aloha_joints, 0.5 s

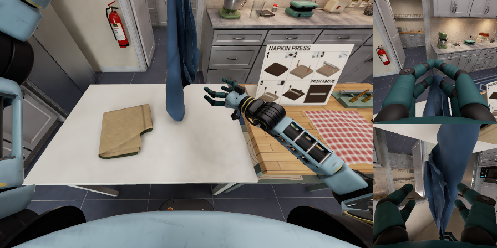R joints 16 53 -27 127 -147 28 113, 543 -122 266, 80 57 -17, -58 81 0, 81, tips 19 -49 131, 19 49 131, -19 49 131, -19 -49 131. L joints 116 19 -77 70 -127 57 -42, 683 30 633, 95 -24 -17, -25 -97 0, 0, tips 19 4 131, 19 -6 132, -19 -9 130, -19 4 131. Torso joints 691. Base. Head 0 54. Camera 127 -1 600, 58 0 -81, 0 -100 0
[2.028, 0.325, -1.339, 1.221, -2.220, 0.998, -0.741, 0.00, 0.019, 0.004, 0.131, 0.019, -0.006, 0.132, -0.019, -0.009, 0.130, -0.019, 0.004, 0.131, 0.280, 0.927, -0.468, 2.223, -2.557, 0.486, 1.976, 0.73, 0.019, -0.049, 0.131, 0.019, 0.049, 0.131, -0.019, 0.049, 0.131, -0.019, -0.049, 0.131, 0.691, 0.000, 0.000, 0.000, 0.000, 0.949]

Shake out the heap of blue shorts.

[2.028, 0.325, -1.339, 1.222, -2.220, 0.998, -0.741, 0.00, 0.019, -0.021, 0.114, 0.019, 0.032, 0.102, -0.019, 0.024, 0.107, -0.019, -0.032, 0.103, 0.279, 0.927, -0.468, 2.224, -2.557, 0.485, 1.976, 0.72, 0.019, -0.049, 0.131, 0.019, 0.048, 0.131, -0.019, 0.048, 0.131, -0.019, -0.049, 0.131, 0.691, 0.000, 0.000, 0.000, -0.002, 0.948]
